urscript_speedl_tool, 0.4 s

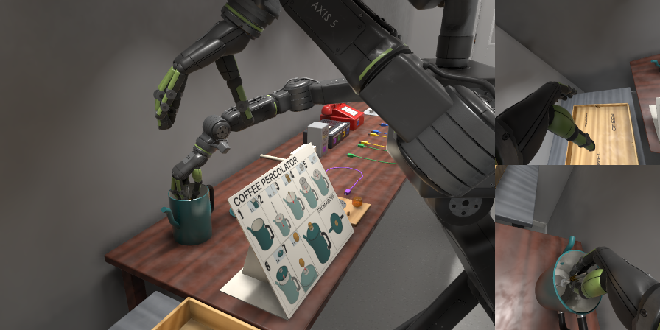R -191 533 1047, 0 100 -1, -91 -1 -42, 9, tips 15 34 125, 24 56 126, 6 59 125, -10 41 59, -22 41 53. L -64 157 569, 0 100 0, 100 0 -6, 96, tips 15 12 123, 21 -106 124, 4 -106 125, -13 -107 122, -28 -104 102. Base. Camera 1441, -1 38 92, 100 3 0

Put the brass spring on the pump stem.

speedl(in_tool([0.003, 0.001, -0.072, 0.00, 0.00, -0.02]), a=5) # right
rq_move(191) # right
set_thumb([0.000, -0.027, 0.001]) # right
set_index([0.001, 0.033, 0.000]) # right
set_middle([0.000, 0.026, 0.001]) # right
set_ring([0.000, 0.000, 0.004]) # right
set_little([-0.001, -0.003, 0.004]) # right
speedl(in_tool([0.000, 0.000, 0.000, 0.00, 0.00, 0.00]), a=5) # left
rq_move(0) # left
set_thumb([0.000, 0.000, 0.000]) # left
set_index([0.000, 0.000, 0.000]) # left
set_middle([0.000, 0.000, 0.000]) # left
set_ring([0.000, 0.000, 0.000]) # left
set_little([0.000, 0.000, 0.000]) # left
set_base([0.000, 0.000, 0.000])
